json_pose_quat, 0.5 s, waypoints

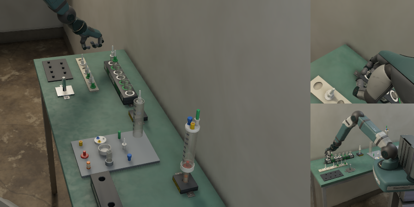R 502 -481 99, 16 6 -99, 47 -88 2, 6, tips 18 32 106, 18 62 108, 6 44 74. Base. Camera -1209 -820 980, 83 2 -56, 6 -100 6
{"arm": {"position": [0.502, -0.481, 0.099], "rotation": [0.010, -0.966, -0.244, -0.085], "gripper": 0.006, "thumb": [0.018, 0.032, 0.106], "index": [0.018, 0.062, 0.108], "middle": [0.006, 0.044, 0.074]}, "base": [0.000, 0.000, 0.000]}

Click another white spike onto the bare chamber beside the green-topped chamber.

{"arm": {"position": [0.520, -0.433, 0.063], "rotation": [0.025, -0.959, -0.269, -0.085], "thumb": [0.018, 0.031, 0.107], "middle": [0.006, 0.043, 0.074]}}
